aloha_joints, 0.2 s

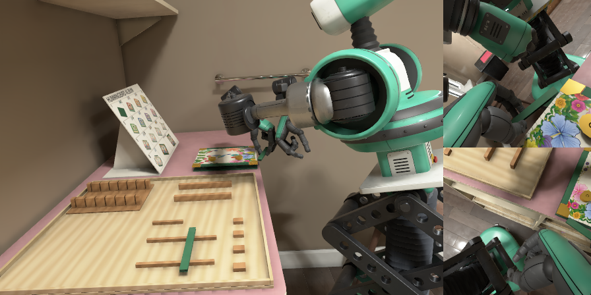R joints 65 36 -55 132 86 -100 67, 277 -14 62, -74 4 -67, 61 46 -64, 4, tips 16 33 124, 16 60 125, 6 44 75, -10 40 66, -22 39 59. L joints 93 0 -81 62 113 -102 -104, 448 -90 27, -3 -3 -100, 98 19 -3, 11, tips 16 -34 124, 23 -60 125, 6 -59 126, -10 -43 57, -22 -41 52. Torso joints 143. Base. Camera -127 1025 385, 54 -80 -26, -84 -54 -7
[1.630, 0.001, -1.410, 1.078, 1.975, -1.788, -1.810, 0.11, 0.016, -0.034, 0.124, 0.023, -0.060, 0.125, 0.006, -0.059, 0.126, -0.010, -0.043, 0.057, -0.022, -0.041, 0.052, 1.127, 0.625, -0.954, 2.297, 1.496, -1.744, 1.164, 0.04, 0.016, 0.033, 0.124, 0.016, 0.060, 0.125, 0.006, 0.044, 0.075, -0.010, 0.040, 0.066, -0.022, 0.039, 0.059, 0.143, 0.000, 0.000, 0.000]

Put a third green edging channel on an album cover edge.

[1.630, 0.000, -1.411, 1.073, 1.974, -1.795, -1.822, 0.00, 0.016, -0.040, 0.122, 0.023, -0.055, 0.124, 0.006, -0.056, 0.125, -0.010, -0.043, 0.058, -0.021, -0.041, 0.052, 1.127, 0.625, -0.954, 2.297, 1.496, -1.744, 1.164, 0.05, 0.015, 0.033, 0.124, 0.015, 0.061, 0.125, 0.006, 0.044, 0.075, -0.010, 0.040, 0.066, -0.021, 0.039, 0.059, 0.143, 0.000, 0.000, 0.000]
